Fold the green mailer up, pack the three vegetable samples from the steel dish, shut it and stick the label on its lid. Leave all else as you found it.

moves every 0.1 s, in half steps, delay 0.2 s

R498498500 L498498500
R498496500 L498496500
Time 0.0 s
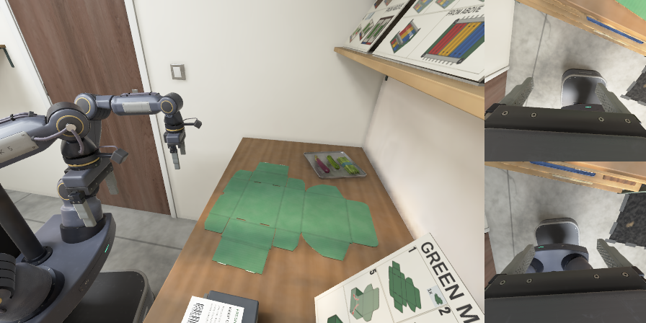C530 R413600359500600500505500400110e353557312 L439615447500600500505500400110e362561456

R498488500e500490500 L498488500e502490500
R498478500e500476500 L498476500e500478500
R498466500e500464500 L498466500e500464500
R498458500e500460500 L498458500e502460500
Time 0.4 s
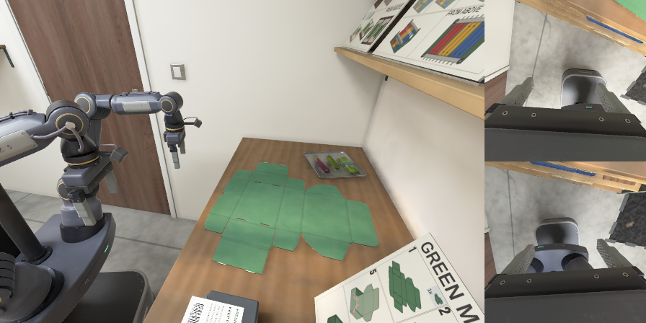C530 R413598360500600500505500400110e353557312 L439613447500600500505500400110e362560456

R498450498e502458500 L498448498e502458498
R498448498e502458502 L498446498e502458498
R498448500e502458502 L498448498e502458500
R498456502e500458500 L498458500e502458500
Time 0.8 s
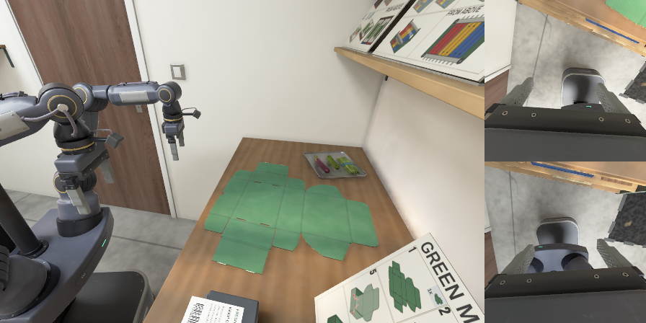C530 R413589359500600500505500400110e354549312 L439603447500600500505500400110e362552456

R498458500e500458500 L498460502e502458500
R498458498e500458500 L498458500e502458500
R498454498e500456500 L498452500e502456500
R498458500e500456500 L498456500e500456500
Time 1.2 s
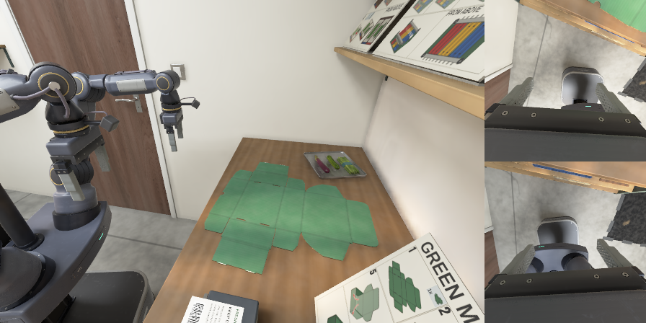C530 R413579360500600500505500400110e354540312 L439594447500600500505500400110e362544456

R498458500e500456500 L498458500e500458500
R498456500e502458500 L498456498e502458500
R498454498e502458500 L498454498e502458500
R498458500e500458500 L498458500e500458500
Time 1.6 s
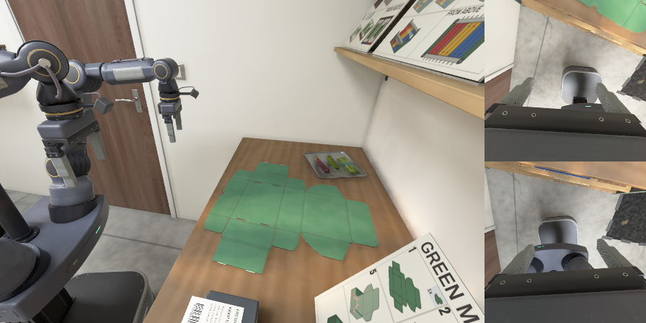C530 R413570360500600500505500400110e354530312 L439585447500600500505500400110e362534456

R498456500e500456500 L498454500e500456500
R498458500e500456500 L498456500e500456500
R498456498e500458500 L498456500e502458500
R496456500e500458500 L498458500e502458500
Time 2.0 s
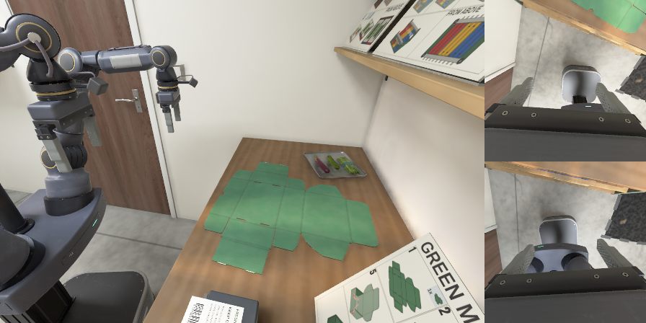C530 R413561360500600500505500400110e354521312 L439576447500600500505500400110e362525456

R496456500e500458500 L498456498e500458500
R498458500e500456500 L498456498e500456500
R498462500e500456500 L498462500e500456500
R498472500e500462498 L498474500e500462500
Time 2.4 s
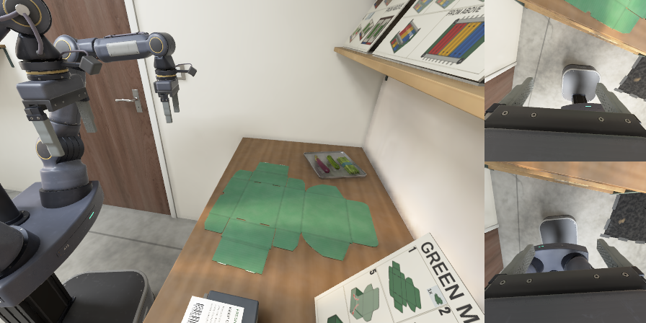C530 R413552359500600500505500400110e354512312 L439567447500600500505500400110e362516456

R498486498e500478500 L498486500e500478500
R498494498
hold
hold
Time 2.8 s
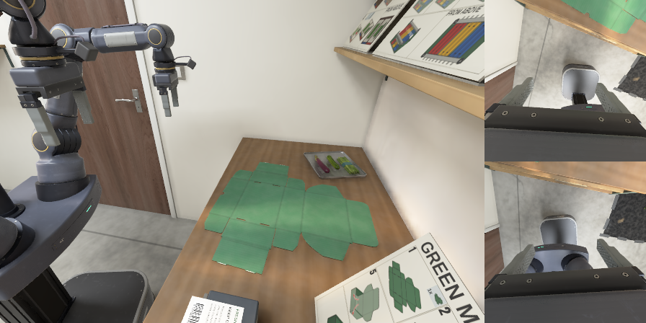C530 R413548359500600500505500400110e353505312 L439562447500600500505500400110e362508456

hold
hold
B503503498
B509510495
B517518491
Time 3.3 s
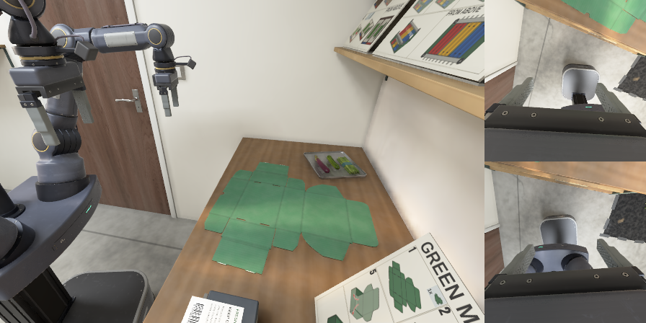C530 R413547359500600500505500400110e353505312 L439562447500600500505500400110e362509456

B524525487
L500500504 B530531484
B535536481
B540541478
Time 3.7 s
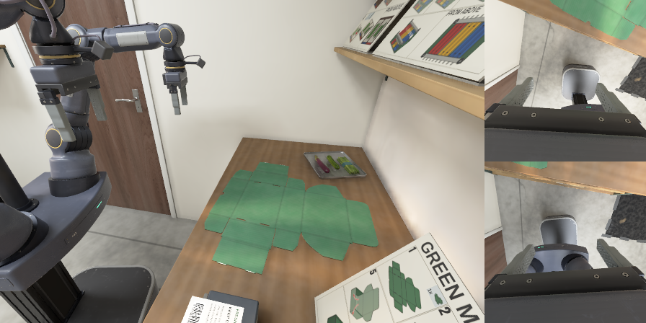C530 R420547365500600500502500400110e358505318 L449562451500600500502500400110e370509462

B545546476
B548549474
B549549474
B550550474
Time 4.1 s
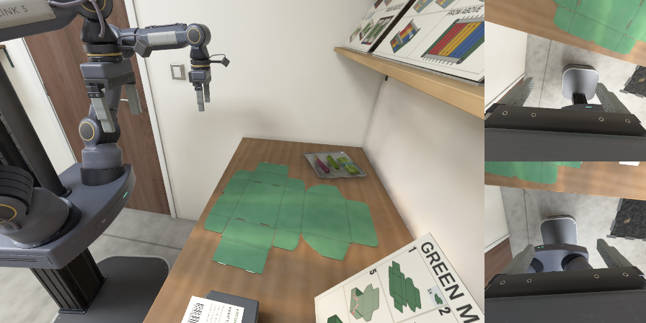C530 R436547377500600500495500400110e370505333 L470562462500600500495500400110e391509476

B548549474
B546547475
B543545477
B540542478
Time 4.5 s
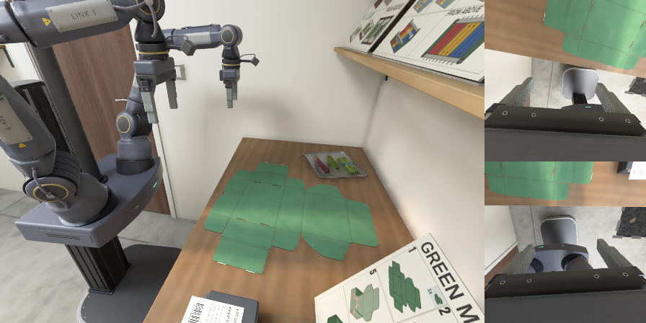C530 R455548390500600500488500401110e386505351 L496563472500600500488500401110e417509492

B535535481
B529529485
B521522489
B514515492
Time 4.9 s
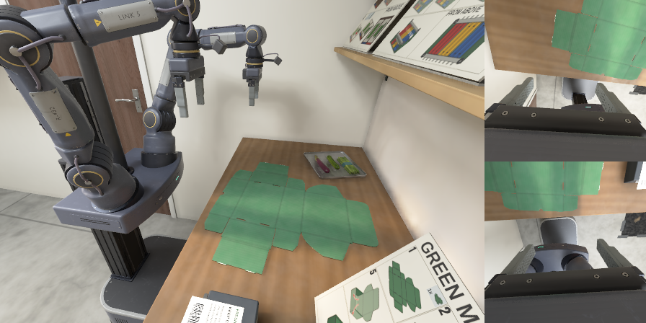C530 R471547400500600500482500402110e400505365 L516562478500600500482500402110e440509504

B507507496
hold
hold
hold
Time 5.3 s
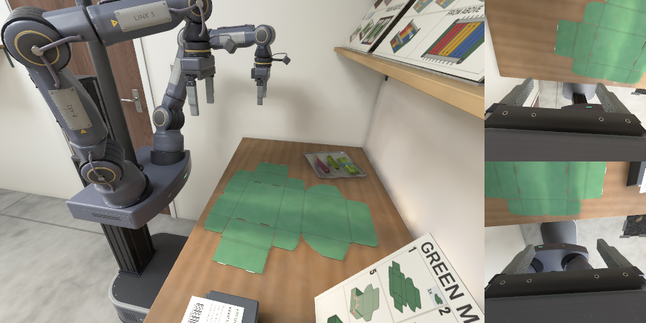C530 R476547402500600500480500402110e405505370 L523562480500600500480500402110e449508508

hold
hold
hold
hold
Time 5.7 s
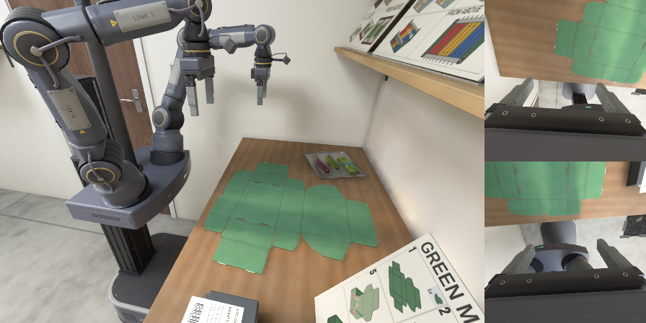C530 R476547402500600500480500402110e405505371 L522562480500600500480500402110e450509508

R502550488502502500460 L488540492498502500460
R506600478502504500460 L480582484498504500460
R508622472502504498460 L474602478498504500460
R508620472504504498460 L474602478496504500460
R508622472504504498500 L474602480496504500467
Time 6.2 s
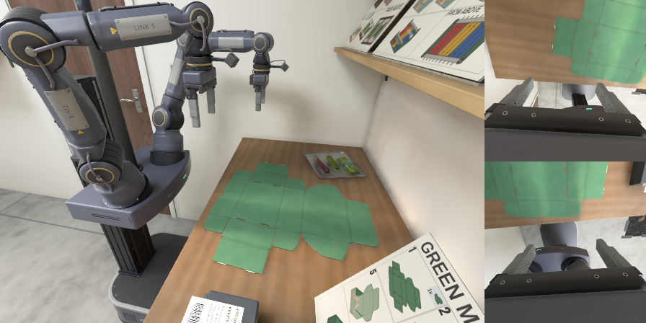C530 R476558400499600501478501402100e404505370 L521571478500600499478499402108e449508509

R510622474504504498500 L476602480496504500500
R510622472502504498500 L476602478496504500500
R508620472502504498500 L476598480496504500500
R508622472502504498500 L474602480498504500500
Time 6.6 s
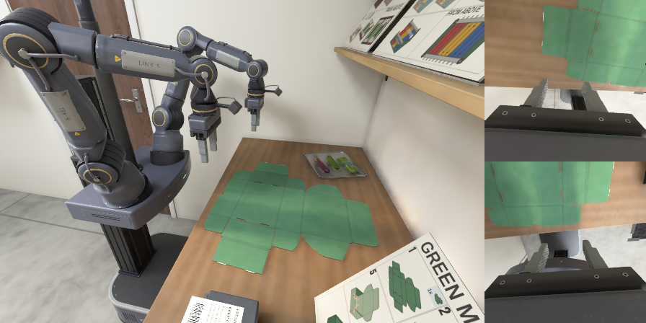C530 R479584394500600503476503403060e406505368 L516593474499600497476497403060e450509509

R508622472504504498500 L476602480498504500500
R508622474504504498500 L476600480496504500500
R508622474502504498500 L478600482496504500500
R506616482 L484596486
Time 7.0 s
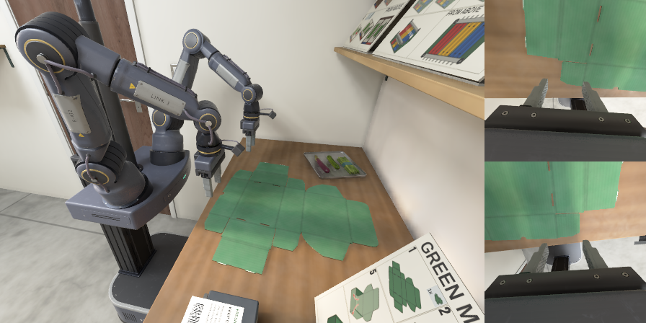C530 R481610388501600505473505404060e417508368 L511614469499600495473495404060e457511506

R502604492502502498500 L490588492498502500500
R500564498 L494554498
hold
R498498500
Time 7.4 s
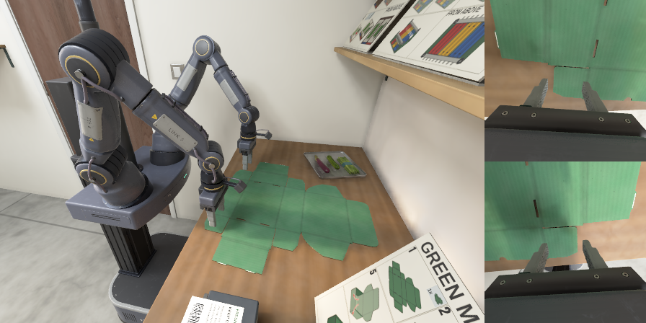C530 R482634384502600507471507405060e434514367 L508635466498600493471493405060e467517501

hold
hold
hold
R498510502 L500512500
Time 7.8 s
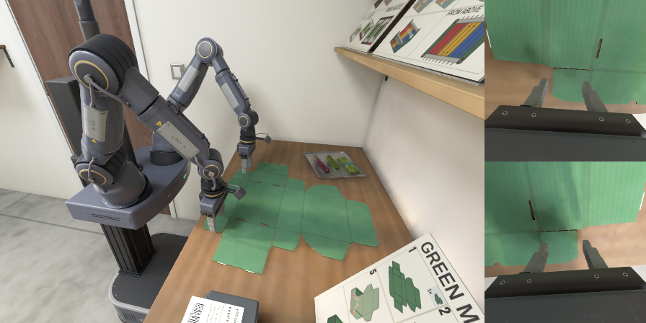C530 R482637384502600507471508405060e436516367 L508637466498600493471493405060e469518501

R500522502 L500524500
R502528500 L500528500
R500526500 L500526498
R498516500
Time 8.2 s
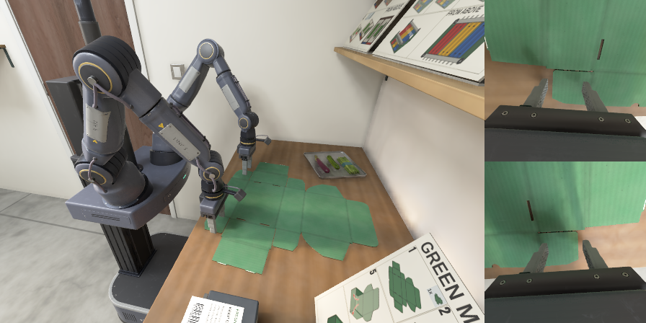C530 R482640384502600507471508405060e438517367 L508640466498600493471493405060e470520500

L498508500
L498508500500500500500
hold
hold
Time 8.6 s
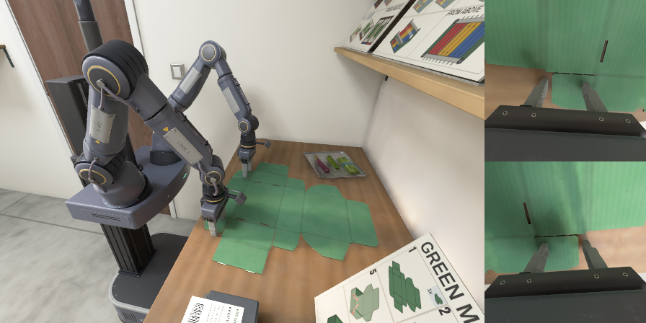C530 R483642384502600506471507405060e441518368 L508642466499600494471494405060e472521499

R502504512 L496504490
R504498520 L492498480
R504482524 L492482478
R502464516 L494464484
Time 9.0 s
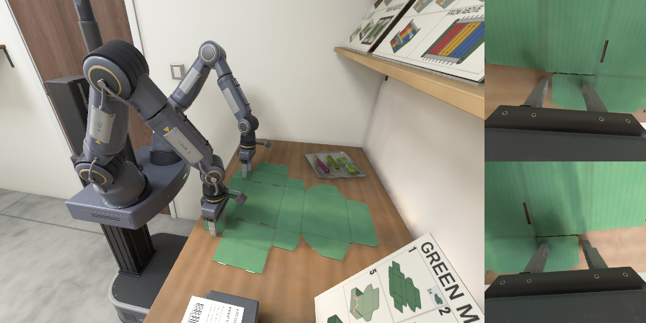C530 R483642384502600506470506405061e441518368 L508643466499600495471495404061e472521497

R504450520508500496500 L492450480492500502500
R506446526512498494500 L490446472486500504500
R510446536518498494500 L486446464480502506500
R511450542520500494500 L481450458478502506500
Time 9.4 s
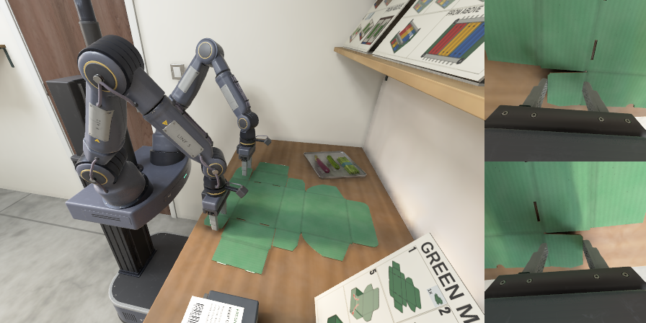C530 R484637387502600507470507405062e437516369 L507637463498600494471494404062e469518498

R494468532516498494500 L472470466484500504500
R472488516 L456490483492498502500
R446500505504496500500 L430502495496496502500
R432502505504494500500 L412504499496494502500
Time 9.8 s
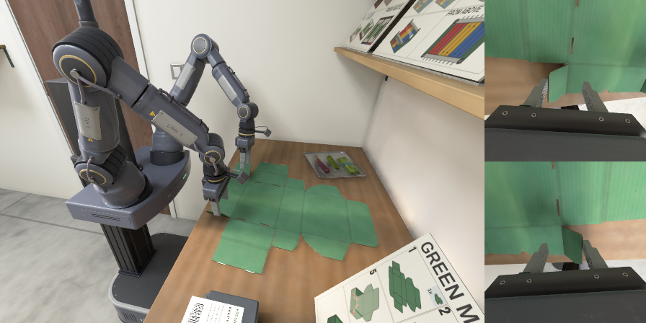C530 R485627393505598516471517406061e430513366 L505627457496599483471483406061e464515504

R434502511502492500500 L412504507496492502500
R442502519502492500500 L420504515498492502500
R462504526502492500500 L440504521498492502500
R478504530504492500500 L458504525498492502500
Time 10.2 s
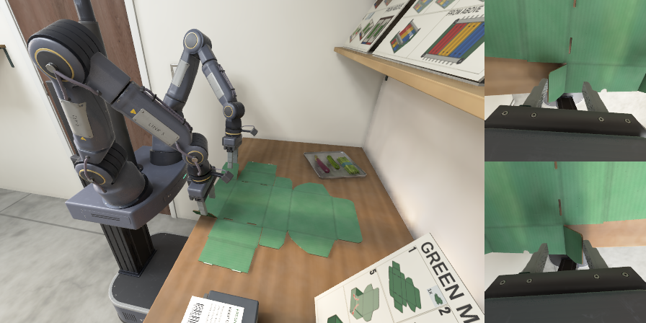C530 R473626393505598517475518405061e421510365 L490626458496598482475482405061e455511506

R490504528 L478504522
R496504524504496502500 L488502516498498502500
L494502508498498502500
hold
